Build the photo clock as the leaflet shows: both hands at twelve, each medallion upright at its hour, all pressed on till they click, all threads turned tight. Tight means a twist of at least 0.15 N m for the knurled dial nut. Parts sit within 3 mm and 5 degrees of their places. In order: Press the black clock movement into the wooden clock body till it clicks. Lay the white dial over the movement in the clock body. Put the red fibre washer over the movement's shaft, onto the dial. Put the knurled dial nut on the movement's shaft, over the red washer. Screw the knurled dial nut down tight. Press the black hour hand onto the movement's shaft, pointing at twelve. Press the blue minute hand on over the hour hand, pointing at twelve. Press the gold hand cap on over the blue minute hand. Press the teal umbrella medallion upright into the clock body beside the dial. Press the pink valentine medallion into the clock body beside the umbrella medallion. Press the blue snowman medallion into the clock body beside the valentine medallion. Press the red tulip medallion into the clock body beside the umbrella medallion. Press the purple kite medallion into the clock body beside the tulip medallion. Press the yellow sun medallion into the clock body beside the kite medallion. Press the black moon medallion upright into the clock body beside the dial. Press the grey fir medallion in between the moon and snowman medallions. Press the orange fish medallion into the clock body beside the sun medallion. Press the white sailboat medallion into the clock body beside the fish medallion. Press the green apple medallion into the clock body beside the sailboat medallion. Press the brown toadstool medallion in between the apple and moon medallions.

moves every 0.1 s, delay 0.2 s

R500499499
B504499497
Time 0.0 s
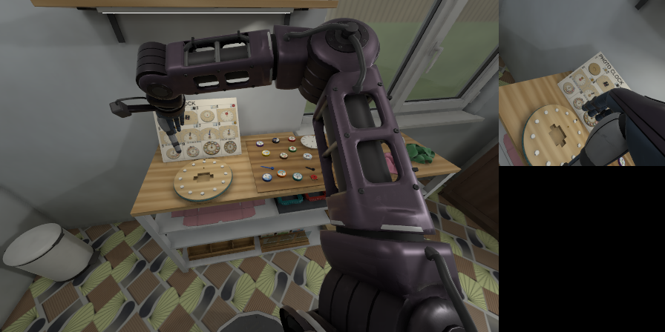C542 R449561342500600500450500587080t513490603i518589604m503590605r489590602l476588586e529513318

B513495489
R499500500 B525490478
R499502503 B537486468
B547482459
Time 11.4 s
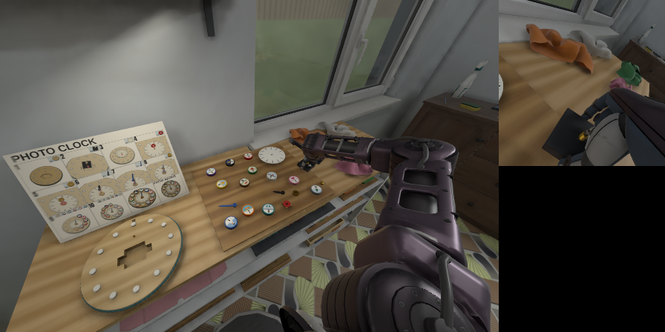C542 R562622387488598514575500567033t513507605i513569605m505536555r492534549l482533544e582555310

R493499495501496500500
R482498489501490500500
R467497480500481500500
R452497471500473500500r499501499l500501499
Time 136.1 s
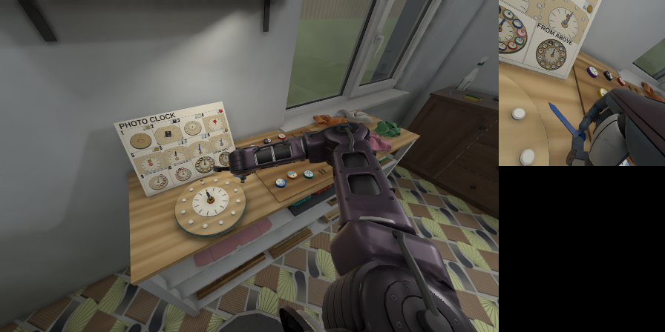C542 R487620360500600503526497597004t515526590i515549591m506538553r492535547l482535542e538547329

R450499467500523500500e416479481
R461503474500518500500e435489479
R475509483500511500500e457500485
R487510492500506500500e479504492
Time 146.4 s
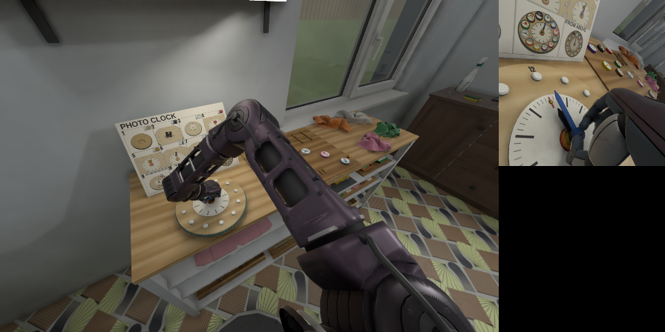C542 R463627344502600503557496582004t516527590i515549592m506537553r491535547l482535543e500541322

R500501499t502520488i504480486r500501500
Rt500508496i501492496
R499500500t500499500i500501500r500499500
R500498499t500496500i500503500r500499500
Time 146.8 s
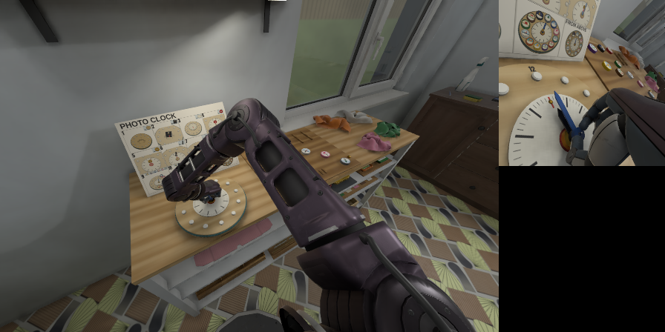C542 R463627344502600503557496582004t516527591i515549592m506537553r491536547l482535543e500541322

R500486499t500494500i499505500e501488498
R500474499t499492500i499510499m500499504r500500503l500499503e504479497
R499467499t499496500i499507500m500499506r500499503
R500470498t499499500m500499506r500499506l501498505
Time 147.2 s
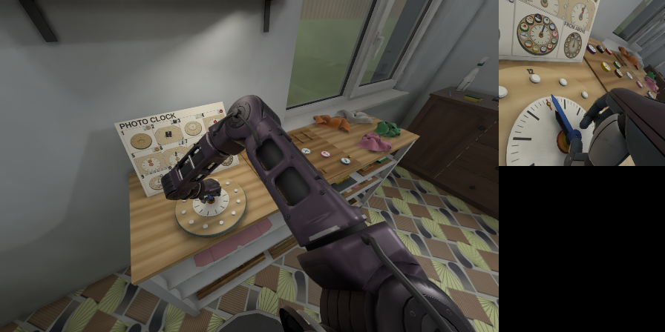C542 R463622344502600503557496582012t515521590i514555592m506537554r491535548l482535543e501537321

R500481499m499500505l500500503
Rr500499503
Rr500500502l500500501
Rm500500501l500500501
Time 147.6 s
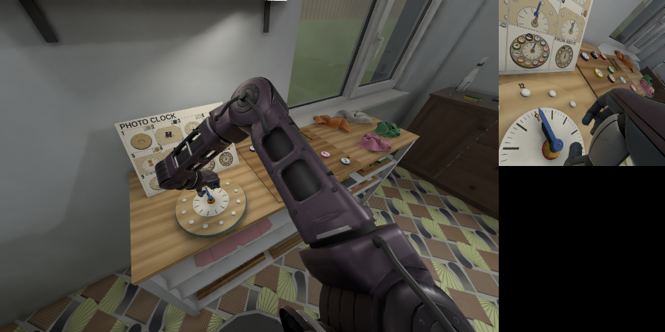C542 R463615344502600503557497582015t514520590i514559592m505536561r492533553l482534548e503532321

hold
R500499498r500500501l500500501 B500497500
B500487500
B500474500
Rl501499501 B501461500
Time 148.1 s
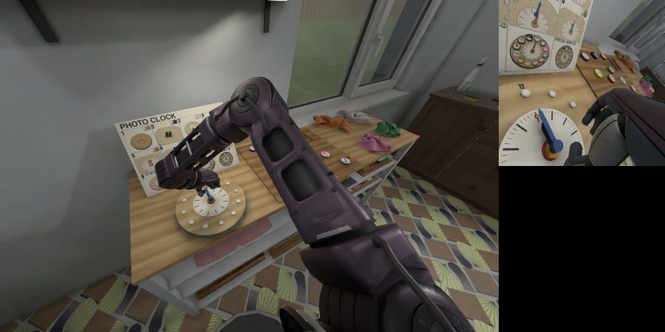C542 R463614344503600503557496582015t514520590i514559592m505536562r492533555l482534549e505532322

B501451499
B501444499
B501441499
B501442500
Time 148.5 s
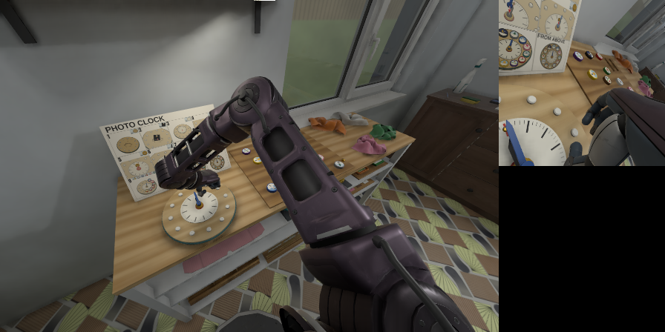C542 R463614344503600503557496582015t514520590i514559592m505536562r492533555l482533550e506531322

B501446500
B500454500
B500465499
B500479499
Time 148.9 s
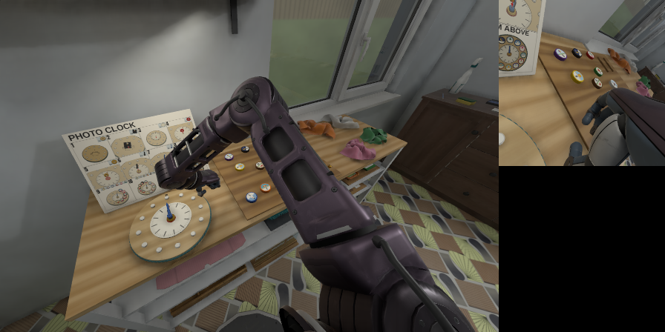C542 R463614344502600503557497582015t514520590i514559592m505536562r492533555l482533550e504531321

hold
hold
hold
hold
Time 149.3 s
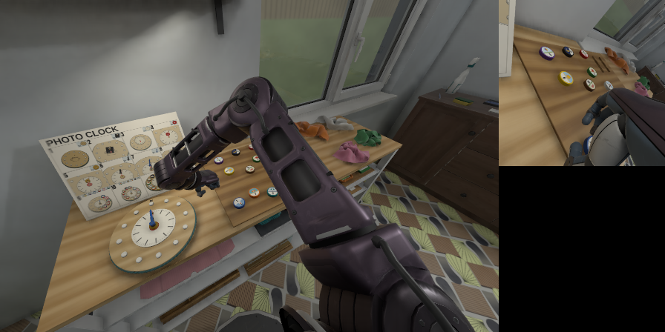C542 R462614343502600503557497582015t514520590i514559592m505536562r492533555l482533550e502531320

hold
hold
hold
R513500503500498500500e510494502
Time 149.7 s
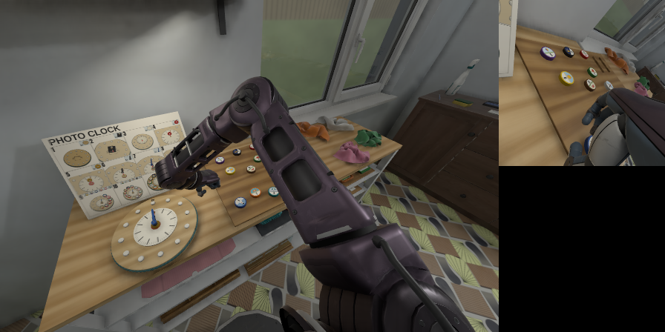C542 R463615344502600503557497582015t514520590i514559592m505536562r492533555l482533550e503531321

R529500510500495500500e523490505
R549501518500492500500e543487509
R563502522500490500500e557489510
R571503525500489500500e571495509
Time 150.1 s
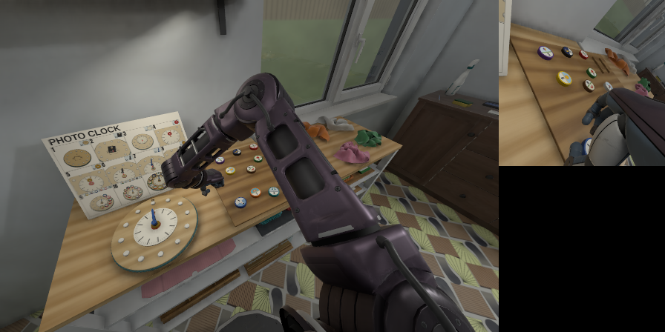C542 R470615347502600503553496585015t514520590i514559592m505536562r492533555l482533550e512528323

R573504525500489500500e584509507
R573505525500489500500e592522501
R573505526501489500500e595528491
R572506526501489500500e591534480
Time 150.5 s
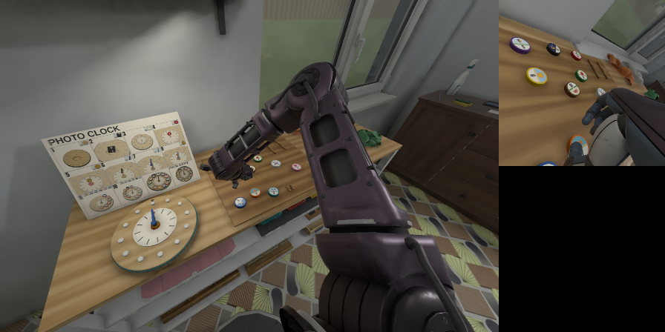C542 R497616357501600503540497592015t514520590i514559592m505536562r492533555l482533550e543530325

R572507525500489500500e587542470
R572509525500489499500e578545462
R573509525501489499500e564542459
R572509526501489500500e548533462
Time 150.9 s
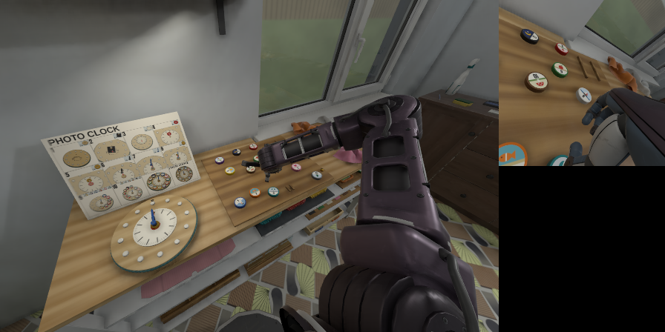C542 R525619367500600503526497597015t514520590i514559592m505536562r492533555l482533550e576545315

R572510526501489500500e534523468
R572511526500489500500e521515476
R571512525500489500500
R566511524500489500500
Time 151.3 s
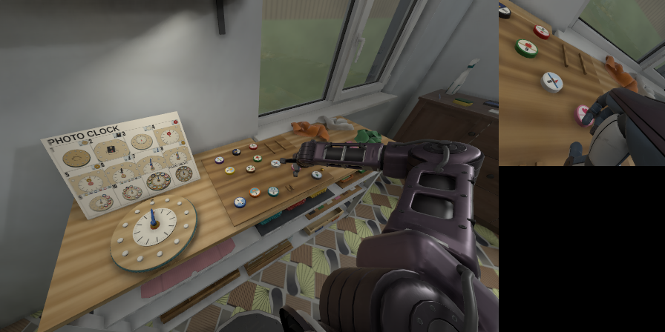C542 R553622378500600503511497599015t514520590i514559592m505536562r492533555l482533550e590555302

R562511522501490500500
R549508519501492500500
R537505515501494499500
R521502509501496499500
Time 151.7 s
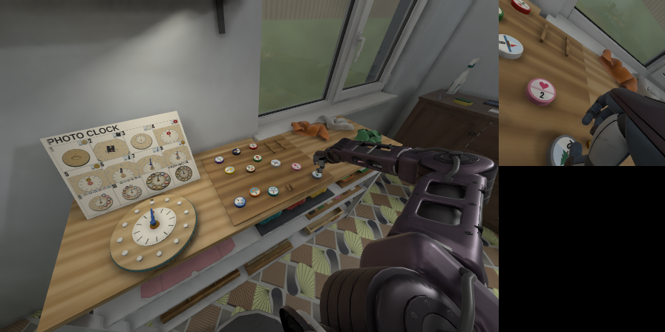C542 R578627387499600503497497600015t514520590i514559592m505536562r492533555l482533550e589556303

R508501503
hold
hold
hold
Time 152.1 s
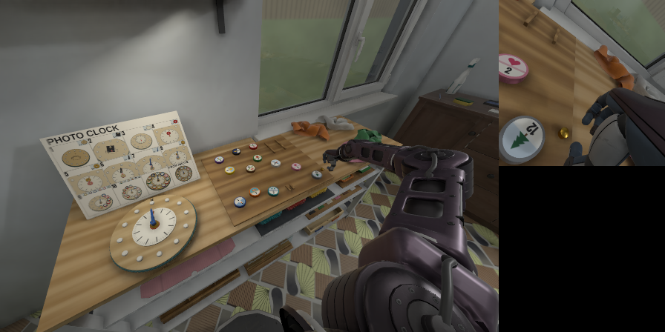C542 R587628390499600503492497600015t514520590i514559592m505536562r492533555l482533550e587557305

hold
hold
R497498499
hold
hold
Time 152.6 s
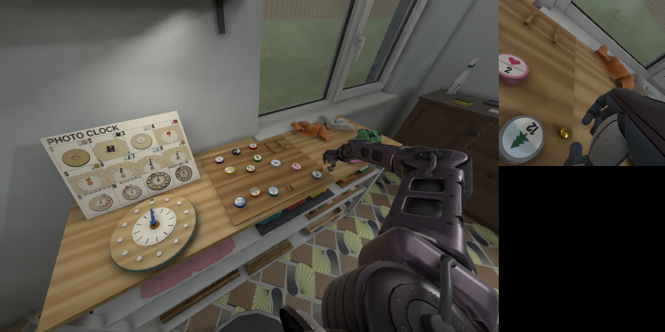C542 R586628390499600503493497600015t514520590i514559592m505536562r492533555l482533550e587557305

hold
R495508502
R492517504
R493520504
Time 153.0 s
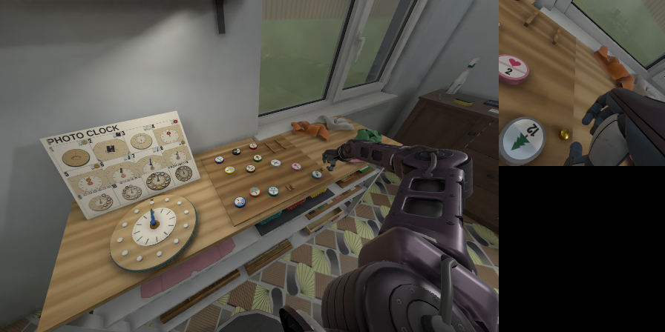C542 R586628390499600503493497600015t514520590i514559592m505536562r492533555l482533550e587557306

R496517502
R498510499
hold
hold
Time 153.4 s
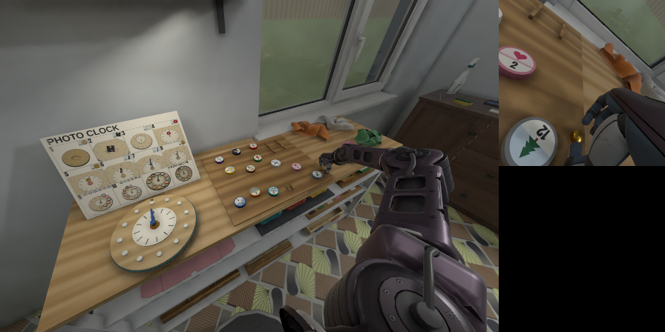C542 R584636392499600503492497600015t514520590i514559592m505536562r492533555l482533550e583561309

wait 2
Rt500505500i500495500
hold
Ri501495500
R499499499i501495500
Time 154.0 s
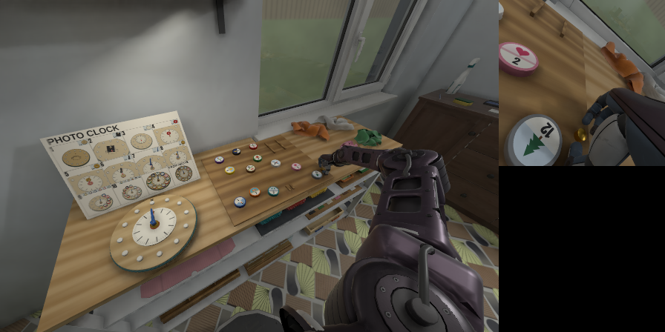C542 R584636392499600503493497600012t514522590i514557592m505536562r492533555l482533550e583561309

Rt500501500i501495500
Rt500497500i501495500
Ri500495500
Ri500495500
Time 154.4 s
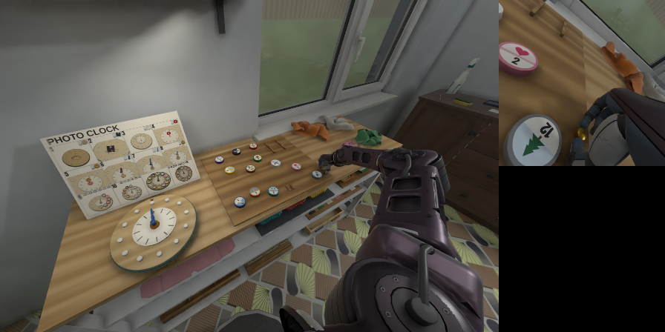C542 R584636392499600503493497600006t514525591i515551592m505536562r492533555l482533550e583561309

Ri500495500
Ri501495499
Rt500503499i500498498
Rt501507498i501497497m500500498r500501498l500500498
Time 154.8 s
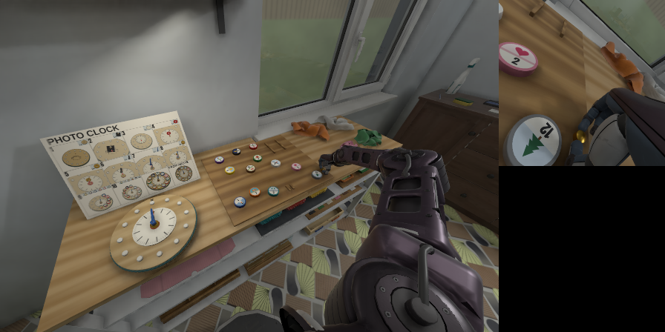C542 R584636392499600503493497600007t514521591i516546592m505536562r492533555l482533550e583561309

Rt501509497i501495496m500500497r500500497
Ri501493496
R499497499i502491495m500500497r500500498l501500498
R499494499m500500497r500500498
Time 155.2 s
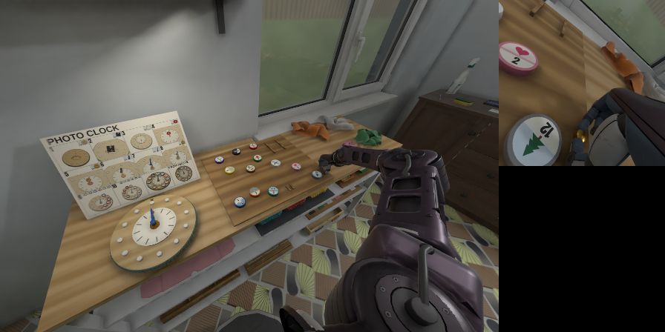C542 R584636392499600503493497600004t515525590i516547592m505536560r492534553l482533548e583561309

R499489498r500500498l501501498
R499483498m500500497r500500498l500500498
R499478498i496493496r500500498l500500498e509496490
R499476499t501502498i495495497m500500498r500500498l500500498e509496491
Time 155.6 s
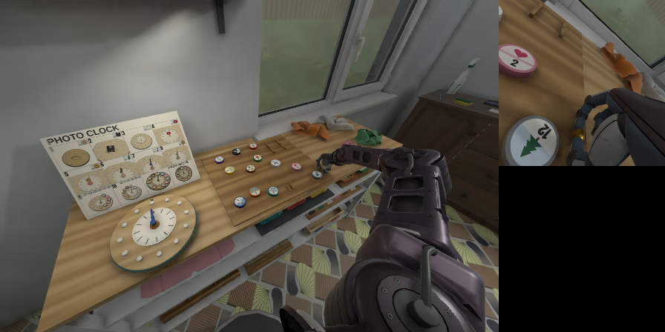C542 R584634392500600503492497600003t514525591i521545592m505536556r492533551l483533546e584559308

R499480499t501501499i496496498m500501499r500501499l500501499
R498488499m500501500
Rr500502500
Rm500500501
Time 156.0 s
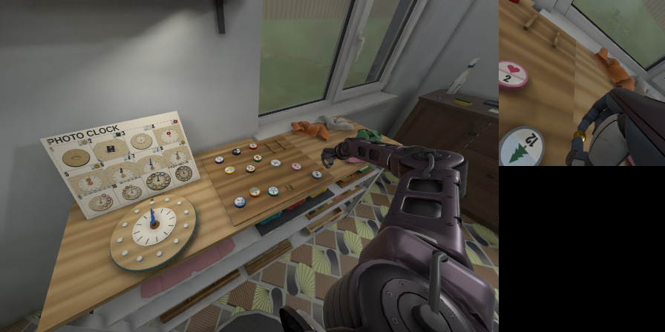C542 R584626392499600504493496600004t516525591i515546592m505537554r492534549l482534544e587558306

hold
R497499498
R486498494
R473497488500499500500
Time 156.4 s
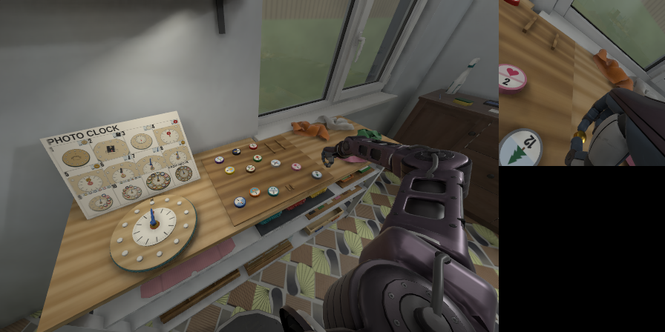C542 R584626392499600503493497600004t516525591i515546592m505537555r492535549l482534544e587557305

R456495480500498500500
R443494474500497500500t499502499i501494497
R435493471501497500500t499503498i501493496r499500499
R433494471500497500500t499504498m500501499l500501499
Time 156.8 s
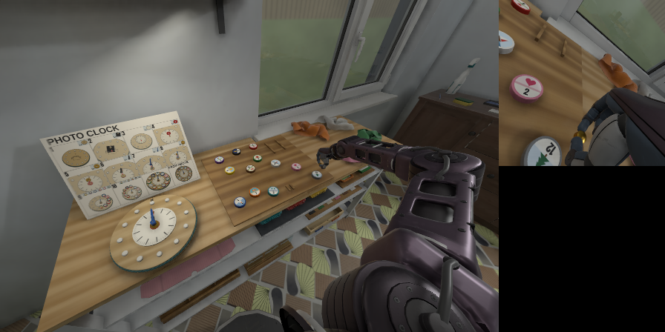C542 R572625387499600503491497600004t516525591i515546592m505537555r492535549l482534544e591556301

R433495471500497500500t499505497i501492495r500501498
R432496471500497500500i502491495m500501498
R432496470500497500500t500506497e486496517
R432496470499497501500e480494522
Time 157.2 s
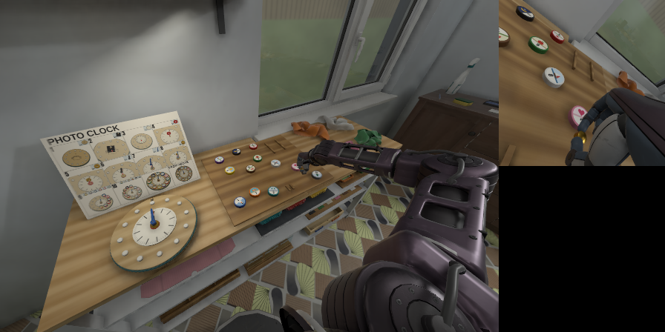C542 R547623376500600504487496599004t515525591i515546592m505538554r492536548l482535543e590556302

R433496471499497501500i501491494e475494526
R432497471500497500500e469496529
R432497470500496500500e461496530
R432497470500496500500e455496531
